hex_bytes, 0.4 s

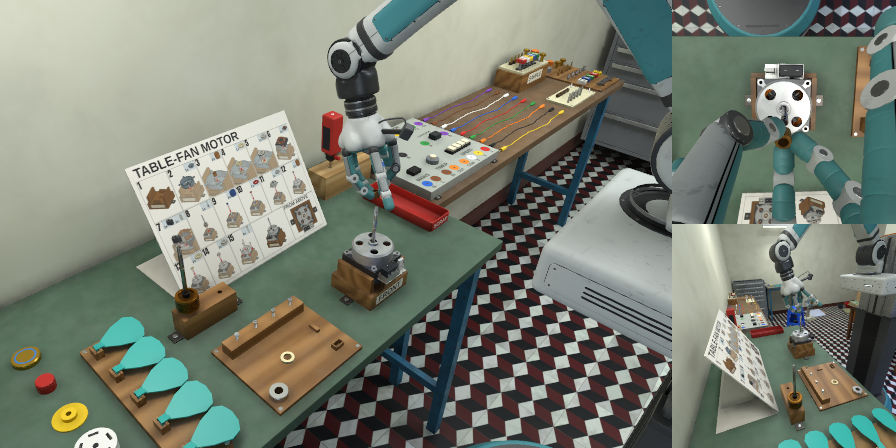R 99 521 879, 23 95 -21, -96 25 9, 8, tips 0 -12 146, 98 -32 142, 7 9 147, -8 10 146, -89 -29 145. Base. Camera 761, 2 57 82, 100 -4 0

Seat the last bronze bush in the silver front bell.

7F882D8C6800800800FFF800800800800800800800800800800800800800800800800800800
